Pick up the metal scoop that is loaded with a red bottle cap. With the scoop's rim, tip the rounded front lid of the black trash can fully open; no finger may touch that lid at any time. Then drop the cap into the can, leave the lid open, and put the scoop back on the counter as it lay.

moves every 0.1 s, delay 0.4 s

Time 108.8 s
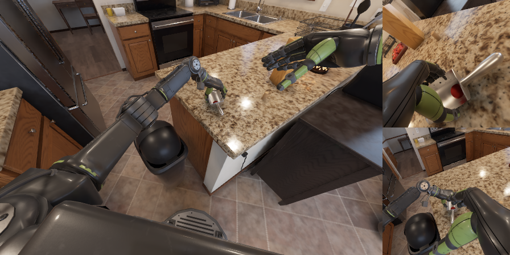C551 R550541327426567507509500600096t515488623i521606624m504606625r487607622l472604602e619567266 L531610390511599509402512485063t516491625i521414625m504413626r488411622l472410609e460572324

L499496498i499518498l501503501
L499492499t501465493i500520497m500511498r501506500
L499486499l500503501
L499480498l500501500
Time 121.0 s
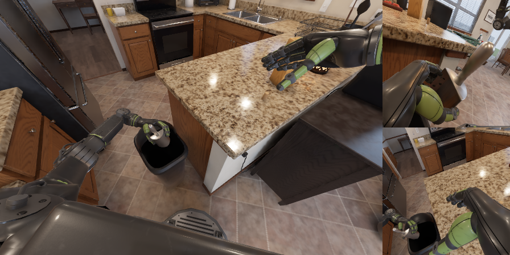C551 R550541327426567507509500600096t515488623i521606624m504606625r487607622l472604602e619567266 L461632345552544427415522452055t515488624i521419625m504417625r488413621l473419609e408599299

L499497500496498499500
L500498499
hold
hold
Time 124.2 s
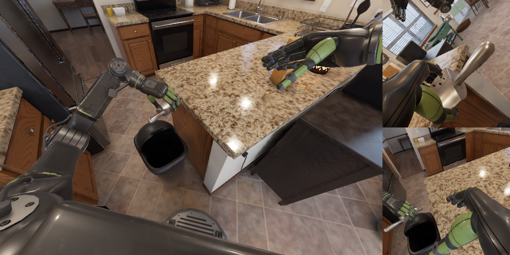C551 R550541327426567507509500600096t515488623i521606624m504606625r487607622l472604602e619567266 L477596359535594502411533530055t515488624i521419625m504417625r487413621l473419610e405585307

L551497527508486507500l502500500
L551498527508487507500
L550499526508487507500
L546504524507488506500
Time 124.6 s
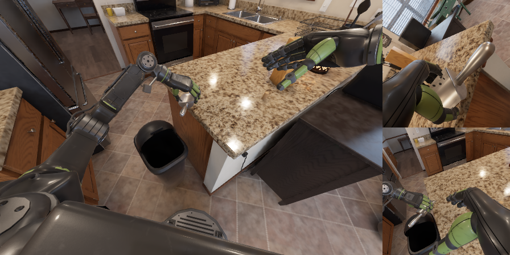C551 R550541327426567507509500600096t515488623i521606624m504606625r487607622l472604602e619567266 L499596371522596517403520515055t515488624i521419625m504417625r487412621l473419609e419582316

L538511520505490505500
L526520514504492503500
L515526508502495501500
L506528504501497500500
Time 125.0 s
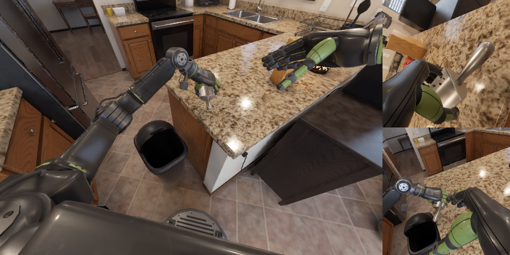C551 R550541327426567507509500600096t515488623i521606624m504606625r487607622l472604602e619567266 L520595384507595530400508498055t515488624i521419625m504417625r487413621l473419610e438576323

L502523502
L500516500
L500508499
R499499499 L499503498
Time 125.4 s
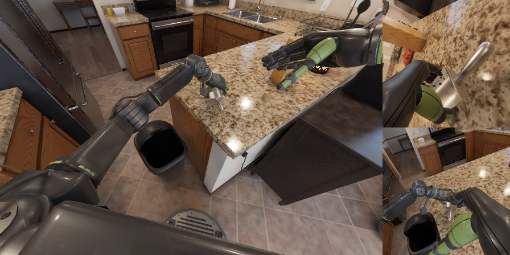C551 R550541327426567507509500600096t515488623i521606624m504606625r487607622l472604602e619567266 L530605390500594534401504488055t515488624i521419625m504417625r487413621l473419610e451575324

L499500499
hold
hold
hold
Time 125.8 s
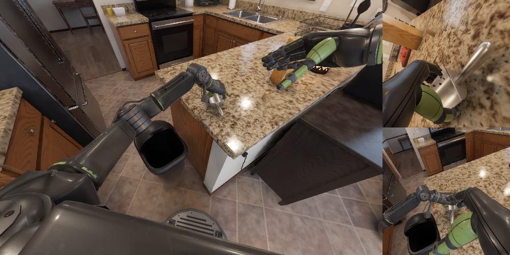C551 R550541327426567507509500600096t515488623i521606624m504606625r487607622l472604602e619567266 L531611390500594535401504487055t515488624i521419625m504417625r487413621l473419610e453578323

hold
hold
L497499499
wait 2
Lt501470495r501506499l502499500
Lt500486499i500507500m500504500r501503500l501499500
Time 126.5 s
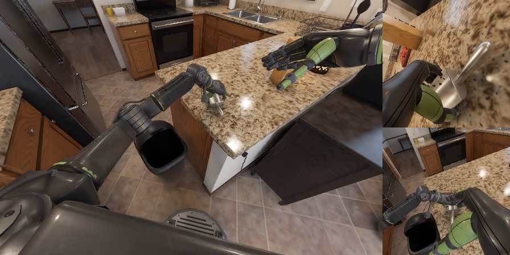C551 R550541327426567507509500600096t515488623i521606624m504606625r487607622l472604602e619567266 L531611390500594535401504487055t515488624i521419625m504417625r487413621l473419610e453578323

Lt500501500i500499500m500499500r500499500l500499500
Lt500502500i500498500m500498500r500498500l500498500
Lt500504500i500496500m500496500r500496500l500495500
Lt500510500i500488500m500489500r500491500l500490499
Lt500514500i500485500m500487500r500489500l500487497
Lt500510500i500490500m500493500r500494500l500490497
Lt500503500i500498500r500501500l500494498
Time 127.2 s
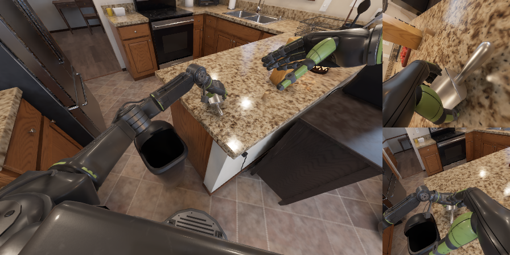C551 R550541327426567507509500600096t515488623i521606624m504606625r487607622l472604602e619567266 L531612390500594535401504487060t515491624i521417625m504415625r488411621l473419610e453579323

hold
Lt500501500i500500501m500499500r500501500l499498499
L499495499t500504500i500496500m500495500r500495500l499495498
L499490499i500496500r500495500
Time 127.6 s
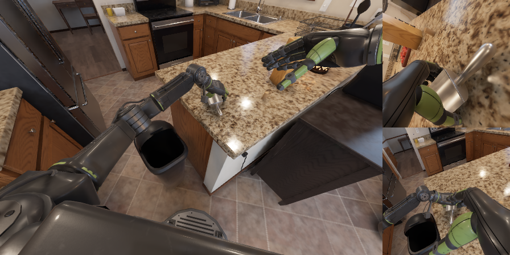C551 R550541327426567507509500600096t515488623i521606624m504606625r487607622l472604602e619567266 L531612390500594535401504487086t515504624i521402625m504403625r488401621l473405607e453579323

L498482499
L497474499t500501500
L491469498503500498500e488489504
L482468497507500496500
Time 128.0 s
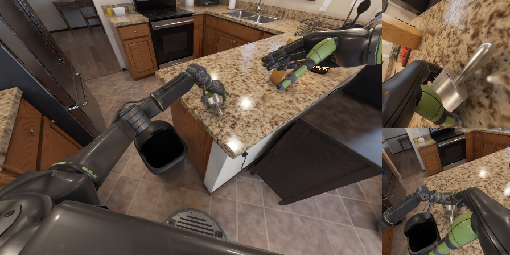C551 R550541327426567507509500600096t515488623i521606624m504606625r487607622l472604602e619567266 L531611390500594535401504487088t515505624i521401626m504402625r488402621l473403606e453578323

L470470496511500493500
L461471495515500491500
L456471494517500490500
L455472494517500489500
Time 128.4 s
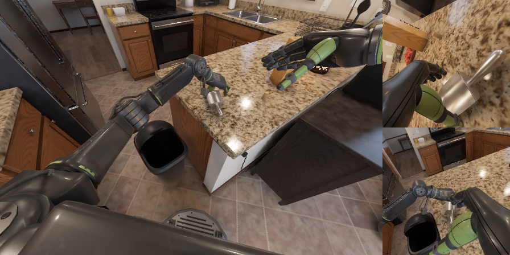C551 R550541327426567507509500600096t515488623i521606624m504606625r487607622l472604602e619567266 L529601390501593537401506488094t515508624i521399625m504399625r488398621l472400605e450575324

L456473495517500489500
L458473495517500490500
L465478496514500492500
L475484497510500494500
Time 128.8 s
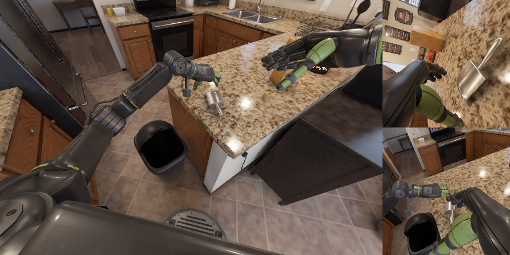C551 R550541327426567507509500600096t515488623i521606624m504606625r487607622l472604602e619567266 L515588389512582555403520490094t515508624i521399625m504399625r488398621l472400605e430579321

L487491499505500497500
L496496500502500499500
hold
hold
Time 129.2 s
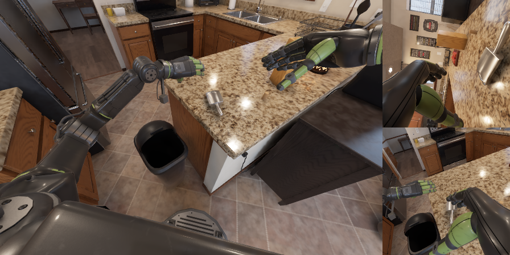C551 R550541327426567507509500600096t515488623i521606624m504606625r487607622l472604602e619567266 L498577388523564573407536497094t515508624i521399625m504399625r488398621l472400605e411583312

hold
L499499498
hold
hold
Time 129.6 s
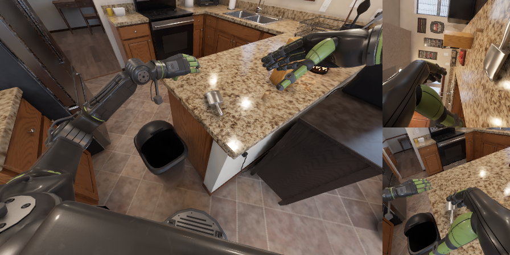C551 R550541327426567507509500600096t515488623i521606624m504606625r487607622l472604602e619567266 L495574389525560576408539499094t515508624i521399625m504399625r488398621l472400605e407583310

hold
hold
hold
hold
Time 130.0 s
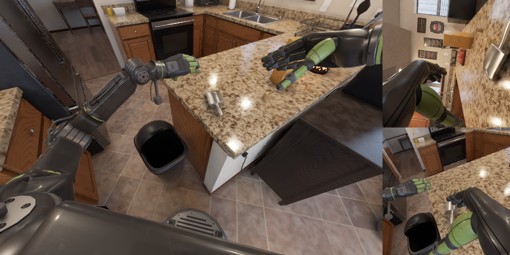C551 R550541327426567507509500600096t515488623i521606624m504606625r487607622l472604602e619567266 L495574388524560576408539499094t515508624i521399625m504399625r488398621l472400605e407583310

hold
hold
hold
hold
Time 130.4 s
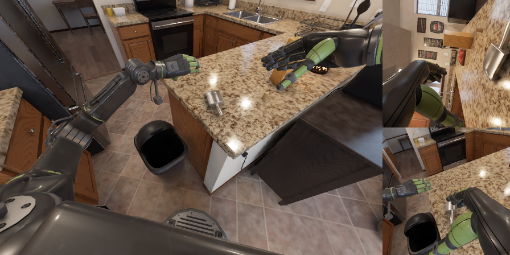C551 R550541327426567507509500600096t515488623i521606624m504606625r487607622l472604602e619567266 L495574388524560576408539499094t515508624i521399625m504399625r488398621l472400605e407583310

hold
hold
hold
hold
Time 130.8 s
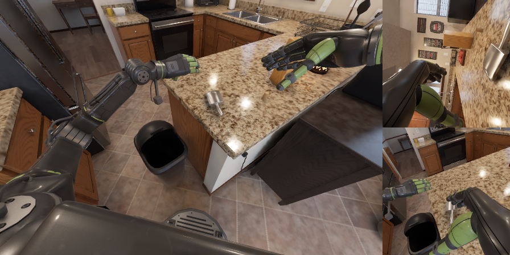C551 R550541327426567507509500600096t515488623i521606624m504606625r487607622l472604602e619567266 L495574388524560576408539499094t515508624i521399625m504399625r488398621l472400605e407583310

done
